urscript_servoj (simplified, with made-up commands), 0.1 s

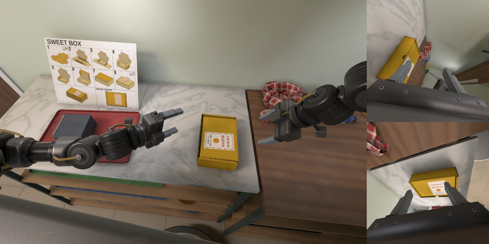R joints 97 44 -109 118 -50 -8 70, 510 -186 172, 22 38 -90, -97 4 -22, 80. L joints 38 51 -81 132 17 -36 -44, 479 107 184, 71 -64 -28, 21 -18 96, 80. Torso joints 819. Base. Head 11 53. Camera 123 14 667, 59 11 -80, 19 -98 0
right: servoj([1.6883, 0.7693, -1.8964, 2.0540, -0.8716, -0.1310, 1.2227])
right: rq_move(69)
left: servoj([0.6640, 0.8881, -1.4073, 2.3003, 0.2964, -0.6203, -0.7660])
left: rq_move(71)
set_torso([0.819])
set_base([0.000, 0.000, 0.0000])
set_head([0.1897, 0.9233])

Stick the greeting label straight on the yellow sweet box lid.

halt
